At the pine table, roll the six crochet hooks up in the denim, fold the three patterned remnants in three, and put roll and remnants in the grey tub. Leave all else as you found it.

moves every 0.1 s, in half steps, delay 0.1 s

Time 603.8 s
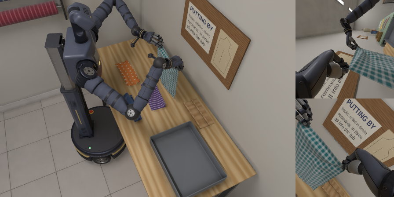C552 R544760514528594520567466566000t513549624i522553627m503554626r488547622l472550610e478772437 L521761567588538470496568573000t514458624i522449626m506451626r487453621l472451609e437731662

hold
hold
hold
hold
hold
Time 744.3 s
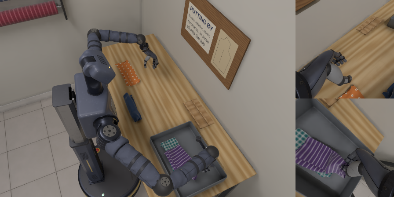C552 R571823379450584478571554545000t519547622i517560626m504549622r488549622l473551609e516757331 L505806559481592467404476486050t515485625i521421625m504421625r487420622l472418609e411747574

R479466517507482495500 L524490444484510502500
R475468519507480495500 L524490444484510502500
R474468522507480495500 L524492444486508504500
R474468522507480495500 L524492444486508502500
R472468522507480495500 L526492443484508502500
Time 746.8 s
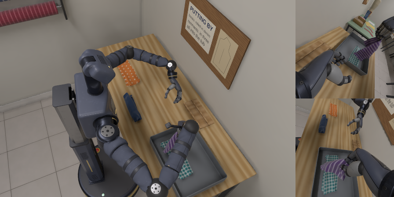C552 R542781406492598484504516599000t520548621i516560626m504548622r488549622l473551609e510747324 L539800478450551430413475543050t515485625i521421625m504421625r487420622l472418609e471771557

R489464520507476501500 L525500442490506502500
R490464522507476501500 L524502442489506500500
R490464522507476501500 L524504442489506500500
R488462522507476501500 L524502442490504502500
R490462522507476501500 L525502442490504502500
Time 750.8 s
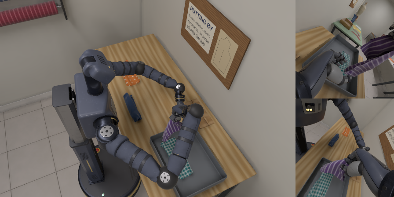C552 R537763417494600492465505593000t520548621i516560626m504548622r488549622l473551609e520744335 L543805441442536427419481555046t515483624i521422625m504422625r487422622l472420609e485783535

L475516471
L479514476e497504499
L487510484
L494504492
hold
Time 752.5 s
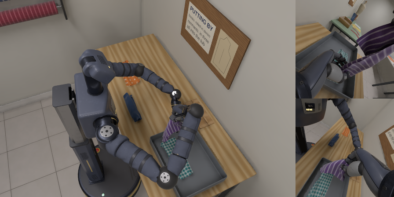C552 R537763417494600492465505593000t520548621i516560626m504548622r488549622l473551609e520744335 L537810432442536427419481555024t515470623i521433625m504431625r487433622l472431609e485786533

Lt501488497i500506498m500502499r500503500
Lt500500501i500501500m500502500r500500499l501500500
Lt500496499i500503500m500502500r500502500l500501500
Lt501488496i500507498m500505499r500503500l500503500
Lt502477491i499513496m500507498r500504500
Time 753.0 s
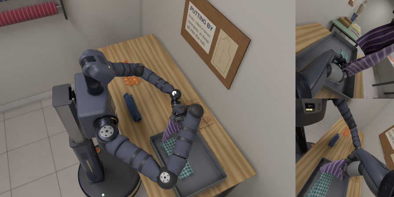C552 R537763417494600492465505593000t520548621i516560626m504548622r488549622l473551609e520744335 L537810432442536427419481555016t515467623i521437625m504434625r487436621l473434609e485786533

Lt503478491i499513496m500508498l500503500
Lt502484492i499510497m500506498r500502500l500503500
Lt502482492i500513496m500506499r500503500l500503500
Lt503482491i500514495m500505498l500503500
Lt503481490i500515494m500506498r500503500l500503500
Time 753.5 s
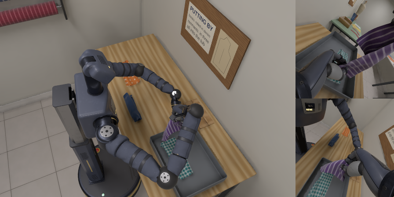C552 R537763417494600492465505593000t520548621i516560626m504548622r488549622l473551609e520744335 L537810432442536427419481555000t516454620i521441624m504441623r487442621l473440609e485786533

Lt503480490i499516494m500507498r500503500l500503500
hold
Li498517494r500502500
Lt502479489m501507497r500502500l500502500
Li498518493
Lt503478488m501507497
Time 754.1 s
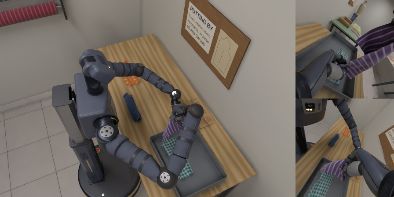C552 R537763417494600492465505593000t520548621i516560626m504548622r488549622l473551609e520744335 L537810432442536427419481555000t516455620i521442625m504443624r487445621l473443609e485786533

Lr500501500l500501500
Lm500507497
hold
Lt503477488i500519492
Lm500507497
hold
R499500498 Lm500508497r500501500l500501500
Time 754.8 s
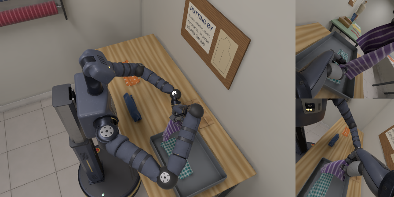C552 R537763417494600492465505593000t520548621i516560626m504548622r488549622l473551609e520744335 L537810432442536427419481555000t516454621i520441625m504443624r487447621l472445609e485786533

R501502493500506500500 L498498501504498498500
R503506486500514500500 L494496500508494499500i500520492
R504508479500520500500 L491492499514490498500t504477488
R504510472499524503500 L488490498516490498500
R503512471499526503500 L491490499518490497500m501508497r500501500
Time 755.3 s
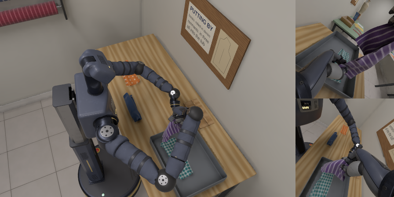C552 R538764415494600493473505596000t520548621i516560626m504548622r488549622l473551609e517744331 L536809432445541427417479551000t516455621i521442625m503444624r487448621l472446609e485783536

R504514472498526501500e469498467 L491492499518488497500t503476487e506476510
R506514474498526501500e470496469 L491492499518488497500l500501500e511450517
R504514474498526501500 L488492498516488498500i499520492m501508496e516434517
R504514472498524501500 L491490499518488497500
R504516472499526503500 L490492498518488497500
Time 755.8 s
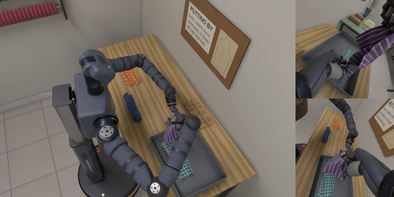C552 R539768407490599493497507600000t520548621i516560626m504548622r488549622l473551609e509744323 L534807432454554430411474538000t516455621i522442626m504444625r487449621l472447609e488770541

R504516474499526503500 L492492497518490497500t503475487
R504518474498526501500 L491492495517490499500
R504518474498526501500 L490492496517488499500m500509496r500501500
R503518475498526501500 L490492496518488497500i495520492l500501500
R503518475500526500500 L491492493518490497500
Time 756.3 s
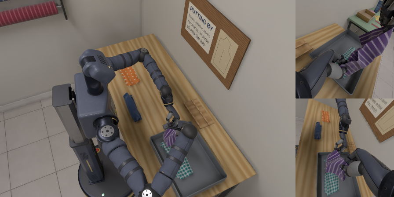C552 R540772400487599495522508597000t520548621i516560626m504548622r488549622l473551609e501745316 L532806432463566435407471523000t516454621i524443626m504444625r487449621l472447609e491759541

R503520475500526500500 L491494493518490497500t504475486i498521491
R504522474498526501500 L493492494518488497500r500501500
R503522477498524501500 L491492493518488497500m502509496
R504522479499524503500 L491494493518488497500
R503524477499526503500 L492494492518490497500
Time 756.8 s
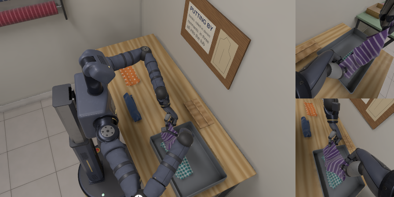C552 R541778393485599497544509589000t520548621i516560626m504548622r488549622l473551609e492746311 L530804430472578444405471508000t514454621i517441626m503444625r487450621l472448609e495752536

R503524477498526501500 L492494492517490499500
R502524480498526501500 L492494490517488499500
R502526480498526501500 L492496490518488497500e519472464
R502528480498526501500 L492496490518490497500e519468457
R500528478498526501500 L494494490518488497500
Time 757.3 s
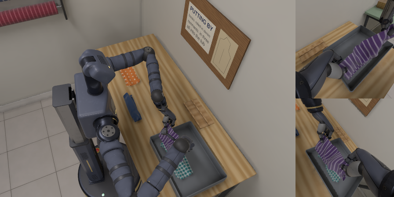C552 R542786387483599500566511574000t520548621i516560626m504548622r488549622l473551609e484746307 L528803428480588456404474491000t515454621i517441626m504444625r487450621l472448609e501744526

R502528478498526501500 L494494490518488497500
R503528481498526501500 L493494488518490497500
R501530482498526501500 L493496488519490499500
R501530482498526501500 L493496488519488499500
R501528482498526501500 L495496487518488497500
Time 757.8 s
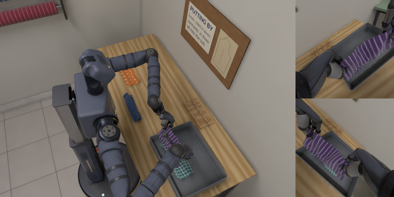C552 R542793382482598502581513557000t520548621i516560626m504548622r488549622l473551609e480746305 L527802426485594468405478479000t515454621i517441626m504444625r487450621l472448609e504739516

R499530483498526501500 L494496485518488497500
R500528485500524500500 L494496485516490498500e509500453
R500524489500518500500 L495496489512492497500e506510463
R501516493498512501500 L497498493508494499500e504514474
R501506497498506501500
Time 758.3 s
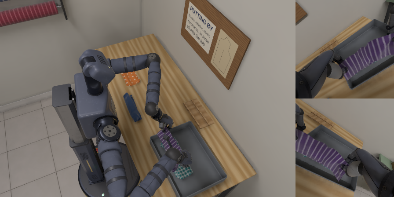C552 R542801378483598506591514538000t520548621i516560626m504548622r488549622l473551609e476746304 L525802423490598482407484466000t515454621i517441626m504444625r487450621l472448609e507737503

hold
hold
hold
hold
hold
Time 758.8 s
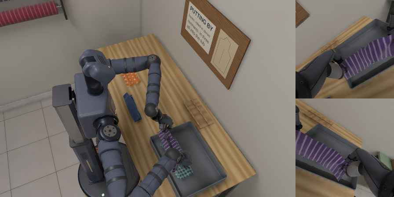C552 R542801377482598506592515535000t520548621i516560626m504548622r488549622l473551609e476746304 L525801422491598483408485465000t515454621i517441626m504444625r487450621l472448609e507738502

R492500497 L491500495e501510493
R484500492 L481500491500498500500e502516490
R475500487500498500500 L470500486e503528481
R467500483 L464500482502498499500
R465502484501496502500e461494490 L462502481500496500500
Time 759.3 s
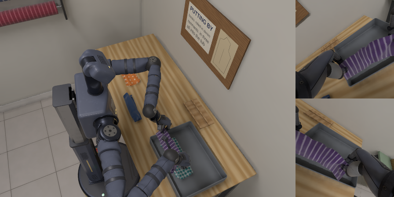C552 R539801375482598505592515536000t520548621i516560626m504548622r488549622l473551609e470743303 L521801420491598483408485464000t515454621i517441626m504444625r487450621l472448609e508742498

R466502486 L461502484500496500500
R466504486 L459504485501498502500
R462510488499496503500 L459508485499498503500
R468518490498496505500 L462516488497498503500
R475522493498498505500 L472524490498498505500
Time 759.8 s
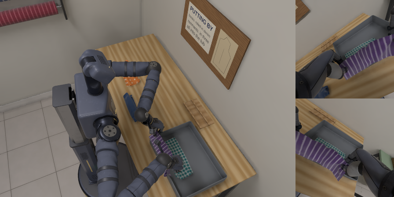C552 R530803372481598505591516539000t520548621i516560626m504548622r488549622l473551609e462742301 L511803416490598483409484461000t515454621i517441626m504444625r487450621l472448609e508745493

R490532496496498506500 L487532495497498508500e498538496
R503538501495498509500 L503538501498498510500e498552510
R511538506496500510500 L511540506496500510500e496550521
R516536506496502510500 L516536506496500510500e494548522
R523528508496502510500 L522528510496500510500e492548527
